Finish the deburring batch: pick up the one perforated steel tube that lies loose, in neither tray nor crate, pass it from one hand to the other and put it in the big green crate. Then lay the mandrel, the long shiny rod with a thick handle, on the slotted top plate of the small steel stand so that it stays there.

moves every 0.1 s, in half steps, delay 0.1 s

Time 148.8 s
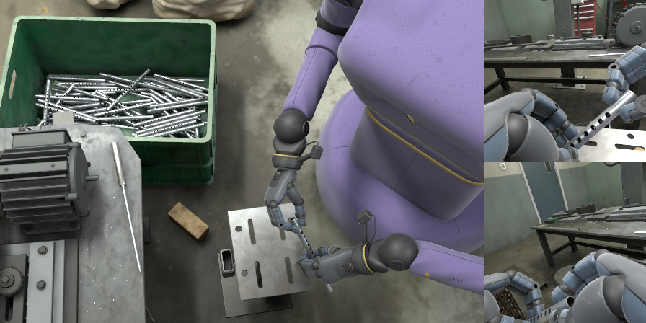C565 R535815358548557434419500441006t517529606i526550607m507550607e559789471 L543824345466582546581500559006t516470604i526449606m507449606e649781318

Rt502520492i500488494m500494497
hold
Ri500488494m500494497
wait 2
L502498501t501489496i500509496m500504498
Lt501500500i500499500m500501500
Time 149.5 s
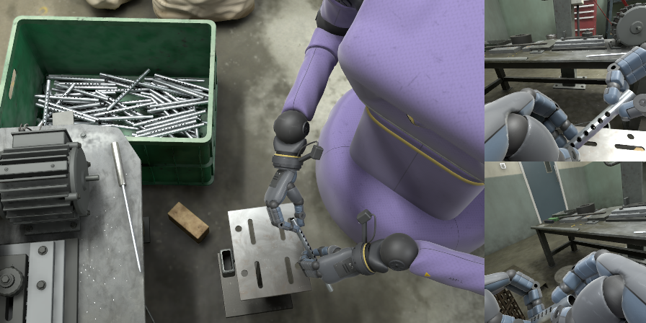C565 R535815358548557434419500441002t517532605i526549606m507549606e559789471 L542824345466582546581500559006t516470604i526449606m507449606e649781318

Lt500502500i500498500m500498500
Lt500503500i500496500m500496500
Lt500505500i500494500m500494500
Lt500506501i500494500
Lt500504501i500497500
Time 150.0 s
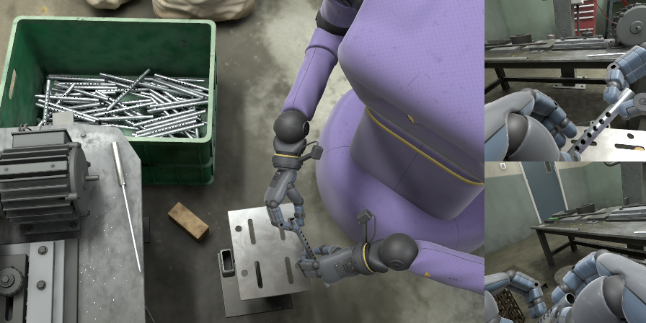C565 R535815358548557434419500441002t517532605i526549606m507549606e559789471 L543824345466582546581500559017t517475605i526443607m507443607e649781318

hold
R496490509 L504490498t500507500i500493500m500493500
R484480525500502500500 L509480491t500507500
R470476548501504498500 L512468487i500494500m500494500
R457476570502506497500 L519460481e514480471
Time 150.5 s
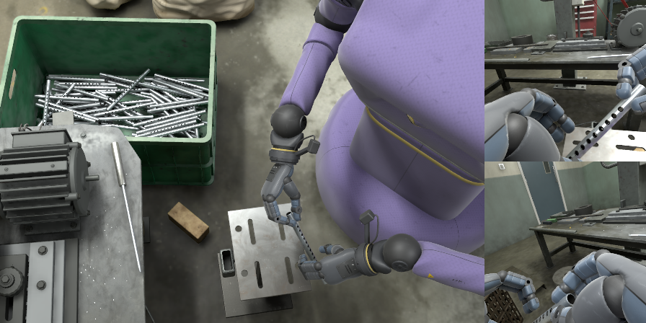C565 R532813362548558434419500442002t517532605i526549606m507549606e558788474 L544821344466582546581500559032t516484605i526436607m507436607e650781317

R446478584505508496500 L524454480e520476470
R445484589508510496500 L527454483e524478473
R445488589509512494500 L531454488e525478476
R445492589507512493500 L531454491
R445494589506512495500 L533454492
